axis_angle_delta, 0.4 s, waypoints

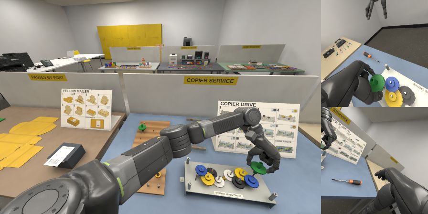R 407 -413 221, 42 2 -91, 91 5 42, 96, tips 15 -12 123, 21 106 124, 4 106 125, -13 107 122, -28 104 102. L 551 -81 132, -16 -1 -99, -9 100 1, 31, tips 15 -15 124, 15 -77 125, 6 -45 63, -10 -42 56, -22 -42 51. Base. Head 38 30. Camera 83 53 608, 66 53 -52, 62 -79 -3

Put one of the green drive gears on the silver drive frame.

right position: 0.0 -0.1 0.0; rotation: -0.69 -0.67 -0.27 0.3; thumb: 0.0 0.0 0.0; ring: 0.0 0.0 0.0
left position: 0.0 0.0 -1.9; rotation: -0.26 -0.44 0.86 0.8; gripper: 1.7; thumb: 0.1 -1.7 -0.2; index: 0.2 1.6 -0.3; middle: 0.0 0.0 0.0; ring: 0.0 0.0 0.0; little: 0.0 0.0 0.0
base: 0.0 0.0 0.0
